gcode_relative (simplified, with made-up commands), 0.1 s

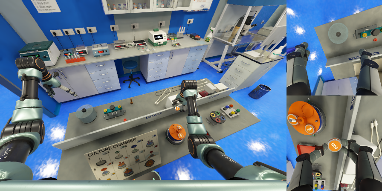R 551 -267 195, 1 0 -100, 89 45 0, 31, tips 0 -24 145, 12 24 146, -12 24 147. L 562 534 336, 9 3 -100, 0 -100 -3, 126, tips 0 75 145, 12 -74 147, -12 -74 147. Base. Head 0 48. Camera 132 2 808, 67 0 -74, 0 -100 0

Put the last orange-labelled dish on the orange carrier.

T1 G91 G1 X0.0 Y0.0 Z0.0 A0.0 B0.0 C0.0 S16.3
M100 (base) -12.3 21.0 -1.9
